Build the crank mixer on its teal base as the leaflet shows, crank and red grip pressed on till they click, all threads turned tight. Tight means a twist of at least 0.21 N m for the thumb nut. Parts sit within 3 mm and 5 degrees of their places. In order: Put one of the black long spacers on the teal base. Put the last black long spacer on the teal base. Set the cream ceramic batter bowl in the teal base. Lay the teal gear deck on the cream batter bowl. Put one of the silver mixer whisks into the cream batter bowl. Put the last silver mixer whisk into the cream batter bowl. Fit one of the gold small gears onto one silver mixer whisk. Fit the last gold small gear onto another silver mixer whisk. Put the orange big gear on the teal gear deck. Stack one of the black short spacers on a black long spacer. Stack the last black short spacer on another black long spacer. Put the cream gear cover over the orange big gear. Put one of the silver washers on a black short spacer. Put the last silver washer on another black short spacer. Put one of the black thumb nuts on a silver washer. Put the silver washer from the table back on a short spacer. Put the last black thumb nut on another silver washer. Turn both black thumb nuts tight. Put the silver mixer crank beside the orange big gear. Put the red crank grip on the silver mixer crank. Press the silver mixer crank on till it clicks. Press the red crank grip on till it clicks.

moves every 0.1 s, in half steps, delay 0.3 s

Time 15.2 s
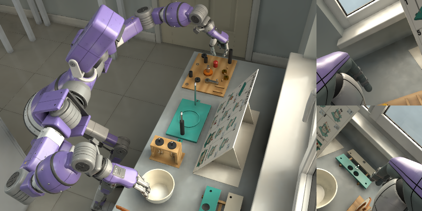C548 R456753395500600500599500488096t515488623i521606624m504606625r487607622e368744395 L553771579498600491402500520016t515475624i515431626m506457574r490460566e465743620

L557518593510494497500
L553532587508494497500
L540544562505494498500
L521554532504496500500
L508544507
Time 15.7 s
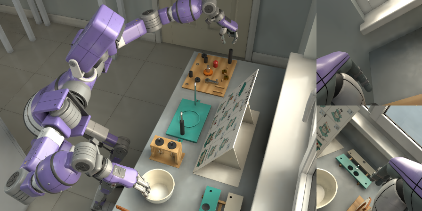C548 R455753395500600500599500488096t515488623i521606624m504606625r487607622e368744395 L568775604499600498401499515016t515475624i515431626m506457574r490460566e472742613

hold
L500504500501500498500
hold
hold
hold
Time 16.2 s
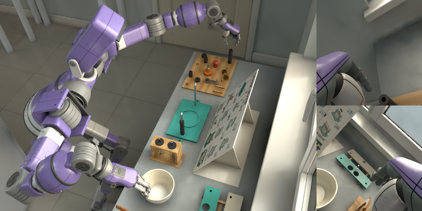C548 R456754395500600500599500488096t515488623i521606624m504606625r487607622e368744395 L572784611500600500401500513016t515475624i515431626m506457574r490460566e476745607

L498518488e494504508
L498536480
L498546484
L499540493t500498500i500504500
L501522498t500495500i500506500
